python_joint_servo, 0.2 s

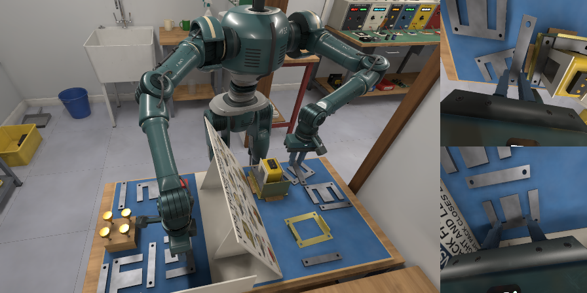R joints 85 47 -120 49 -69 63 98, 540 -479 55, 0 0 -100, -98 19 0, 50. L joints 84 14 -104 93 -97 75 63, 415 -1 94, 0 -1 -100, -31 -95 1, 20. Torso joints 494. Base. Camera 841 -521 693, -67 33 -66, 41 91 4
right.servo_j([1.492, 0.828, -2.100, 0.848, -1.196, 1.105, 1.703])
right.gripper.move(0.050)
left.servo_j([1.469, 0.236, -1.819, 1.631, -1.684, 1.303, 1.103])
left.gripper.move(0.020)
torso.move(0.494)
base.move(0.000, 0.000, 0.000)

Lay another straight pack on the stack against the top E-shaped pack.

right.servo_j([1.492, 0.829, -2.100, 0.850, -1.197, 1.105, 1.704])
left.servo_j([1.441, 0.192, -1.836, 1.710, -1.735, 1.301, 1.329])
left.gripper.move(0.009)
